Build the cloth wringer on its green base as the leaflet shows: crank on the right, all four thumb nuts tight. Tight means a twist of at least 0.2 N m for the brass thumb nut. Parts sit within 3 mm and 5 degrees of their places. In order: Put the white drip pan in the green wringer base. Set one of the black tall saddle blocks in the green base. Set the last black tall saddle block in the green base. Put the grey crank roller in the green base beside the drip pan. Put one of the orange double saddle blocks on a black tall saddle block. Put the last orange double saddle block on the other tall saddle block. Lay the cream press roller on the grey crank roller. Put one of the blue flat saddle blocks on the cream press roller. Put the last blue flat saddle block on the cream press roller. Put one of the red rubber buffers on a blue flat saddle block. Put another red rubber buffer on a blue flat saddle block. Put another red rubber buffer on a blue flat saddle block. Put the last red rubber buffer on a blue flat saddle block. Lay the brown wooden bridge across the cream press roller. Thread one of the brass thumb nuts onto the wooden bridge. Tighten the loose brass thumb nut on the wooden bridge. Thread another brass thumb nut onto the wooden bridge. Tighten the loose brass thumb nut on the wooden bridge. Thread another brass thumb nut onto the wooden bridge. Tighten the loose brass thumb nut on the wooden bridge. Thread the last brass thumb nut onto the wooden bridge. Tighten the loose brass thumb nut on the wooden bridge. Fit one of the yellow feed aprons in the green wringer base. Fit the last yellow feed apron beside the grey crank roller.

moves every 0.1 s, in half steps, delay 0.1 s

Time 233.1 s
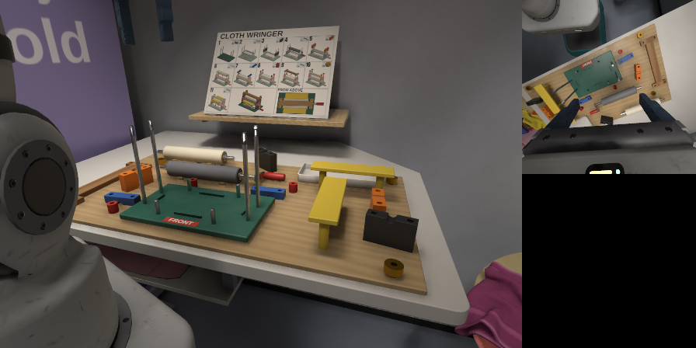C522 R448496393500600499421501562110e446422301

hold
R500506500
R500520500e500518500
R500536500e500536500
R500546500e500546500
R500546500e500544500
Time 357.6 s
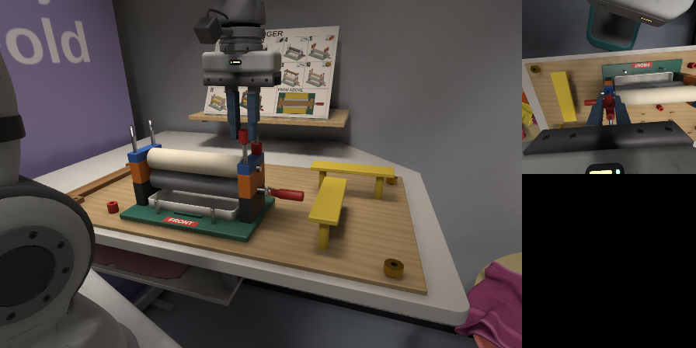C522 R491534366498600499405499532019e447434296

hold
R500502500
hold
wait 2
R500510500
R500520500
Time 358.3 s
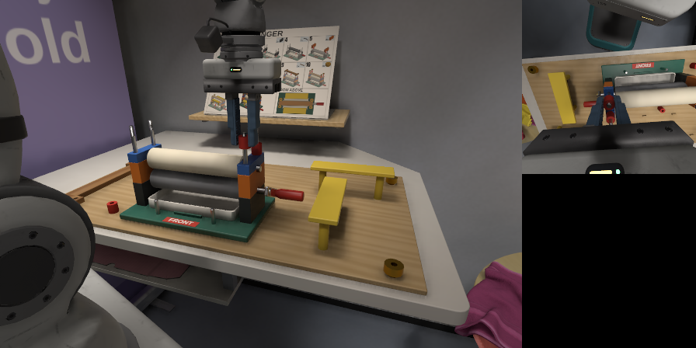C522 R491536366498600499405499532019e447434297

R500526500
R500526500500500500515
R500524500500500500510
R500516500
hold
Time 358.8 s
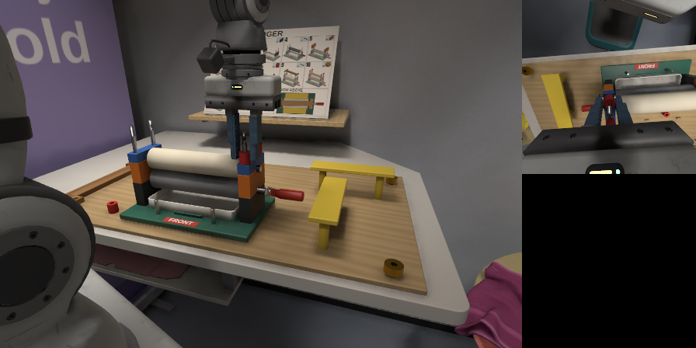C522 R491543366498600499405499532027e449434300

hold
R500500500
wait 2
R500486500
R501468498
R501440498
R498420499500500500505
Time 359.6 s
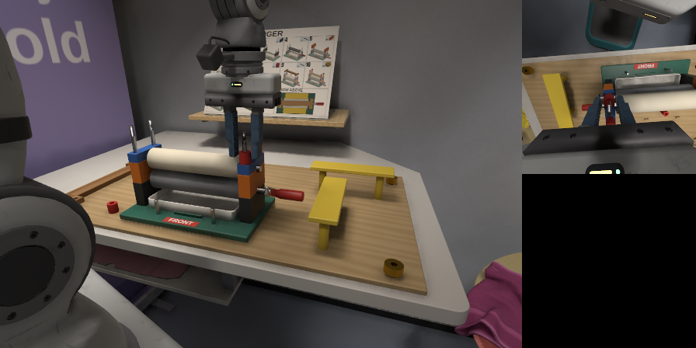C522 R491540366498600499405499532029e448434298

R490412506
R476418512500502500500
R450446526500506500500
R424476538500510500500
R402500549498512499500
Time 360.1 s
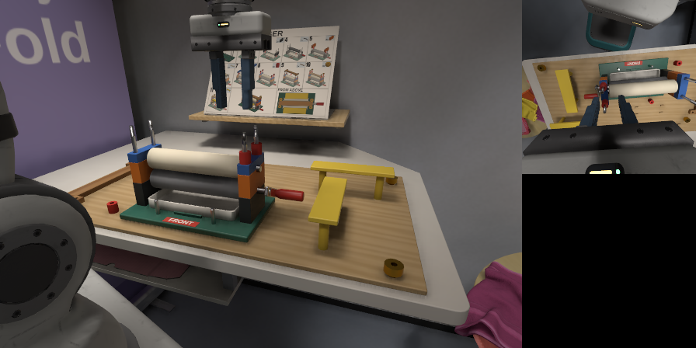C522 R486521368499600499406499534034e444434290

R389510553500514500500
R380516549499514502500
R376516540499514502500
R373514528499514502500
R371516520501514502500
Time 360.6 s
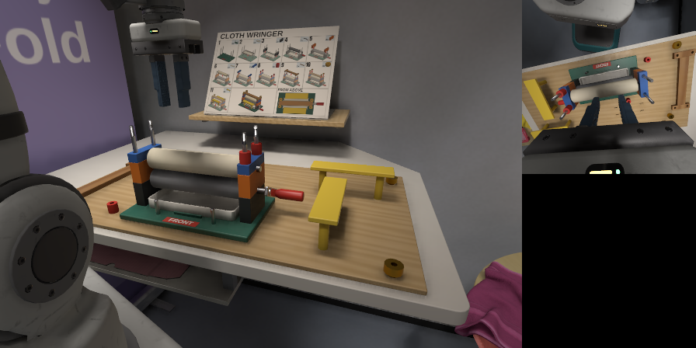C522 R457522380500600498411501545034e446434293

R373526512501512502500
R380542508499512502500
R401572505499510502500
R429598502499508502500
R461614500
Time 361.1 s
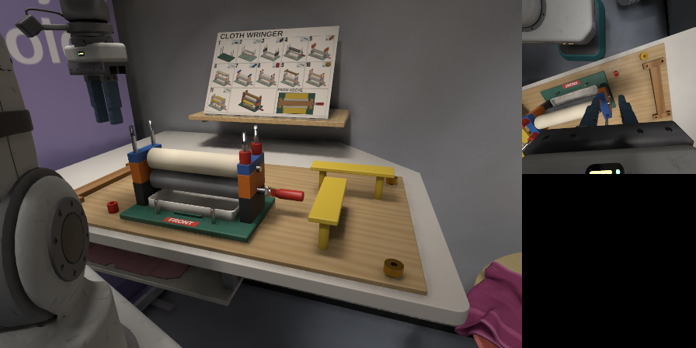C522 R427532384501600498416502554034e445434302

R483616502
R496602501
R500580500
R501552498
R501532498
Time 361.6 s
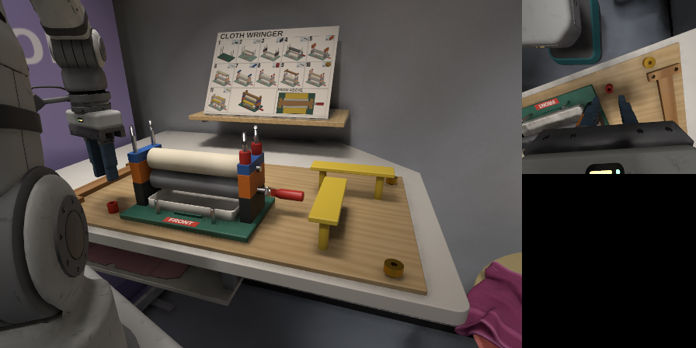C522 R421558384500600498417502556034e440437318

R500514500
hold
R500500500
hold
hold
hold
